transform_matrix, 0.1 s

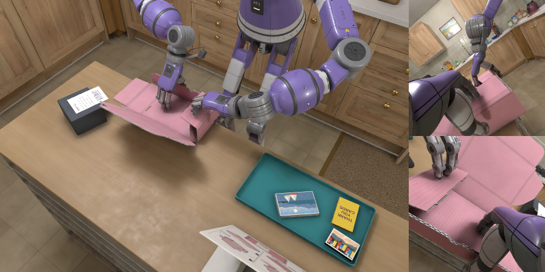R 453 -79 24, -16 1 -99, 99 -1 -16, 72, tips 15 3 124, 19 93 125, 4 88 125, -12 84 122. L 498 89 80, 2 -36 -93, -3 93 -36, 56, tips 15 -12 124, 21 -82 126, 4 -85 126, -12 -81 121. Base. Camera 1086 476 864, -51 -35 -79, -56 83 0
right matrix: 0.009 0.987 -0.159 0.453 1.000 -0.007 0.009 -0.079 0.008 -0.159 -0.987 0.024; gripper: 0.072; thumb: 0.015 0.003 0.124; index: 0.019 0.093 0.125; middle: 0.004 0.088 0.125; ring: -0.012 0.084 0.122
left matrix: -1.000 -0.026 0.017 0.498 -0.031 0.931 -0.364 0.089 -0.007 -0.364 -0.931 0.080; gripper: 0.056; thumb: 0.015 -0.012 0.124; index: 0.021 -0.082 0.126; middle: 0.004 -0.085 0.126; ring: -0.012 -0.081 0.121
base: 0.000 0.000 0.000

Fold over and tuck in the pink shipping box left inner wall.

right matrix: 0.000 0.978 -0.208 0.446 1.000 0.000 0.000 -0.078 0.000 -0.208 -0.978 0.012; gripper: 0.083; thumb: 0.015 -0.003 0.124; index: 0.022 0.096 0.126; middle: 0.004 0.098 0.125; ring: -0.012 0.096 0.122
left matrix: -1.000 -0.026 0.011 0.498 -0.028 0.935 -0.355 0.091 -0.002 -0.355 -0.935 0.076; gripper: 0.054; middle: 0.003 -0.081 0.126; ring: -0.012 -0.082 0.122
